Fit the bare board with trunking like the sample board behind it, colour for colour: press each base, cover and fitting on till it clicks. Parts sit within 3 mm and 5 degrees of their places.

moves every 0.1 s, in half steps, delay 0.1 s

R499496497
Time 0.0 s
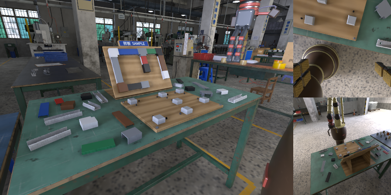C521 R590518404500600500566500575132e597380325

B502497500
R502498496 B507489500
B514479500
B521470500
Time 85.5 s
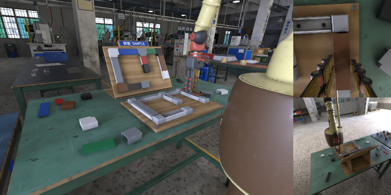C521 R563564450500600500584500555035e582401408

R502516496502500501500
R502514496
R502514496
R502516496
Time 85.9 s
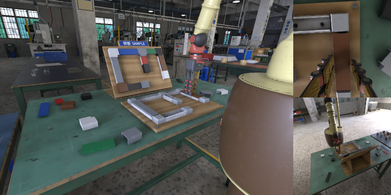C521 R563567450500600500584500555035e581403409

R502520496
hold
hold
R502510496
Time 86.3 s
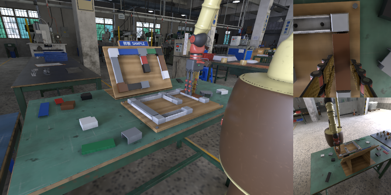C521 R563567450500600500584500555035e581403409

R501502498499500502517
R501500498
hold
hold
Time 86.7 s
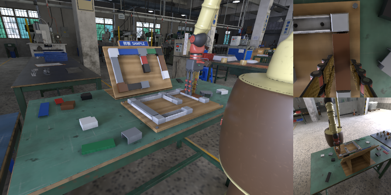C521 R563567450500600500584500555036e581403409

hold
hold
hold
hold
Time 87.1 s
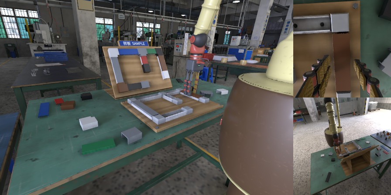C521 R563567450500600500584500555052e582403409

hold
R501486498
R501472503
R502456519500502500500
R503450539500506500500
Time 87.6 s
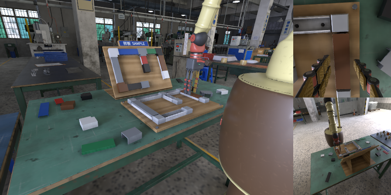C521 R563565451500600500584501555052e582401408

R504464575500512500500
R505484606501518498500
R506496627501520498500
R508498632500520500500
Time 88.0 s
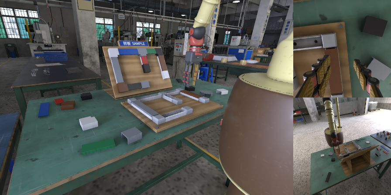C521 R564557466500600500588500548052e584401412

R508496632502520501500
R509494630502522501500
R507494630503522499500
R506496631503520499500
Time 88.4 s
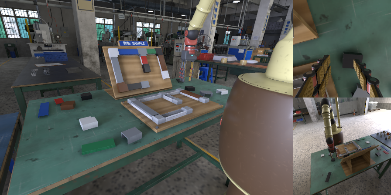C521 R565558495500600499594501534052e585411426

R506500631503520499500
R506502631504522500500
R507508630504522500500
R506512627504520502500
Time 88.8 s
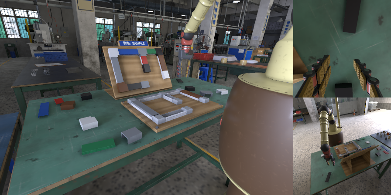C521 R567558523500600499598500519052e586426441

R505516615502518501500
R505514597503516499500
R502510561504510500500
R501502527
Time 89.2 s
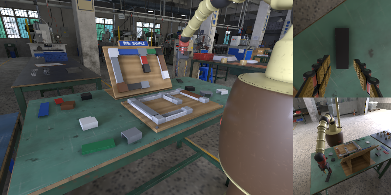C521 R568562549500600498600500505052e587450455

hold
R499494497
R499496497
hold
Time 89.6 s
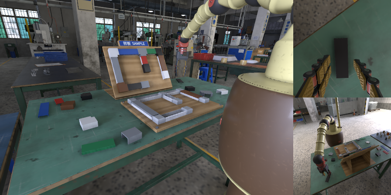C521 R568562553500600500600500503052e587453456

R499500497
R500508496500502500500
R499520493
R499534493
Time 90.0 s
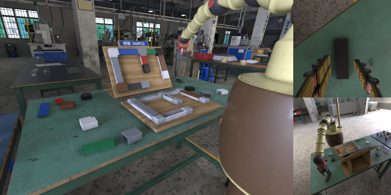C521 R568564553500600500600500503052e587455456

R499542493
R500534496
R499520497
R500506496
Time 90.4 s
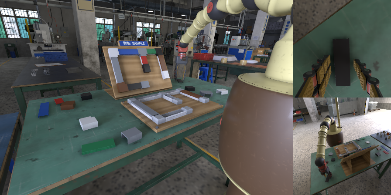C521 R568572552500600499600500502052e586460457

hold
hold
R502496496500500500460
R501496498500500500460
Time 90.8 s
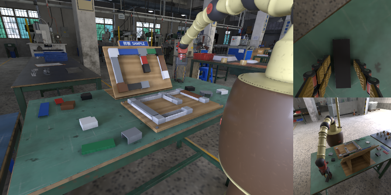C521 R568573552500600500600500502052e586461457

R501496498502500501460
hold
R500496496500500500460
R500496496500500500460
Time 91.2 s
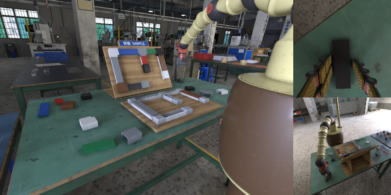C521 R568573552500600500600500502043e586460457

R500496496500500500464
hold
hold
hold
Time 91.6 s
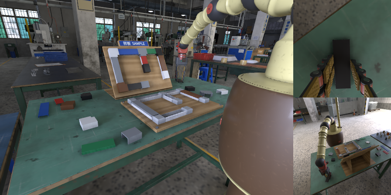C521 R568573552500600500600500502035e586461457

hold
hold
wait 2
R501496494
hold
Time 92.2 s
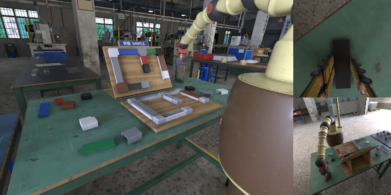C521 R568573552500600500600500502035e586461457

hold
hold
R500482496
R500464496
R501436489500496500500
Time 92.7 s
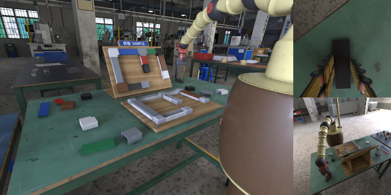C521 R568573552500600500600500502035e586460457

R501420474500492500500
R502430444500482500500
R504456413500470500500
R503480391498462499500
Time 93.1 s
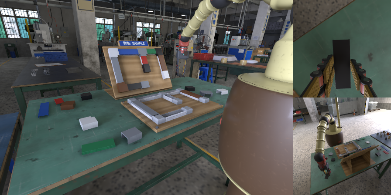C521 R568559547500600501600500509035e587444452

R502490379498458499500
R498496373498456499500
R495496371498456499500
R488496372496456498500
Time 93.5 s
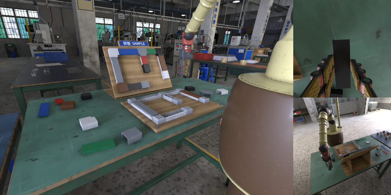C521 R568557522500600501592500539035e587424439

R481498373496454498500
R475496375498454499500
R471496375497456501500
R468496376497456501500
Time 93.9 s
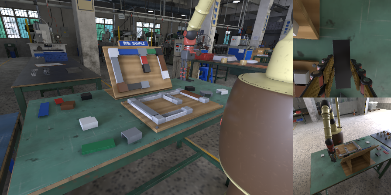C521 R565557495500600501574499567035e585411426

R465498377498456499500
R463496378498456499500
R460496379497454501500
R459496381497454501500
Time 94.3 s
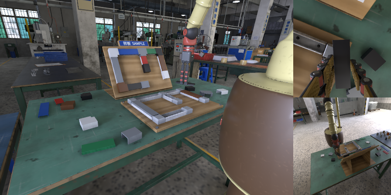C521 R557557469500600501549499587035e581403412

R459498381497456501500
R457498380497456501500
R456496379497456501500
R455496381499454502500
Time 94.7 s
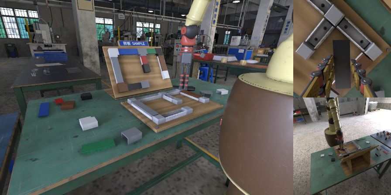C521 R548557444500600501517499599035e576397399

R455498381499454502500
R457500382497456501500
R454500383497456501500
R454506383497456501500
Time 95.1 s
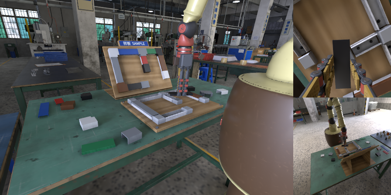C521 R539558419501600501484499599035e571394386

R458514385497456501500
R463516396495460502500
R468514414495466502500
R479508446497478501500
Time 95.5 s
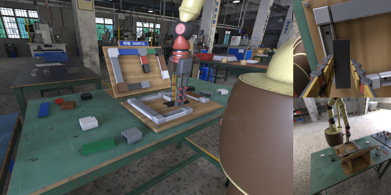C521 R530560395501600501454499589035e564394374

R489504472497490501500
R495500491
hold
hold
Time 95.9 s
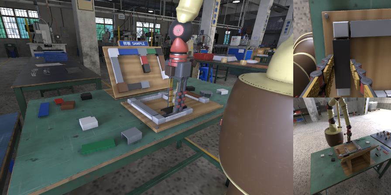C521 R526562387501600500445500583035e561395371

hold
hold
hold
R504498502
R505498504
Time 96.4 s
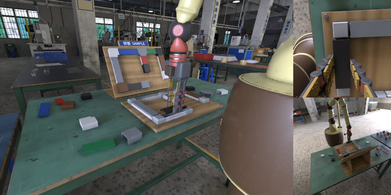C521 R526562387500600500445500583035e561395371

hold
hold
hold
R503504499
R505510498500498500500
